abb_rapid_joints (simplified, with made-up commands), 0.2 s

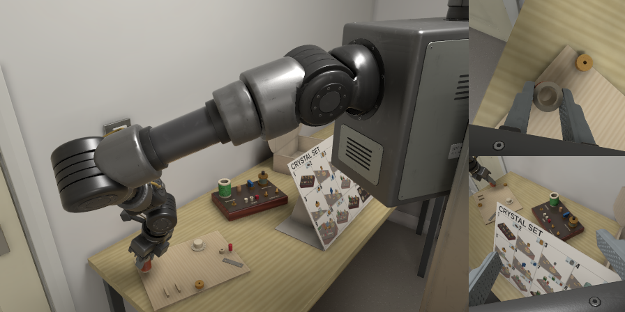R joints 53 52 -38 123 -64 5 -111, 493 -160 401, 25 80 -54, 97 -21 14, 110. L joints 14 75 -56 103 -31 -43 -47, 374 573 58, 33 29 -90, 65 -76 0, 29. Torso joints 891. Base. Camera -420 532 709, 87 -25 -42, -29 -96 -3
T_ROB_R: MoveAbsJ [53.2,51.8,-37.6,122.7,-63.6,4.6,-111.0], v10, fine, tool0;
T_ROB_R: g_MoveTo 110.0;
T_ROB_L: MoveAbsJ [13.6,74.6,-56.2,102.6,-30.7,-43.0,-46.7], v10, fine, tool0;
T_ROB_L: g_MoveTo 29.3;
Set_torso [890.6];
Set_base [0.0,0.0,0.0];

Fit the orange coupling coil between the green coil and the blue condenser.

T_ROB_R: MoveAbsJ [53.2,51.8,-37.6,122.7,-63.6,4.7,-111.0], v10, fine, tool0;
T_ROB_L: MoveAbsJ [15.7,74.9,-55.3,106.2,-33.7,-44.9,-47.9], v150, fine, tool0;
T_ROB_L: g_MoveTo 26.8;
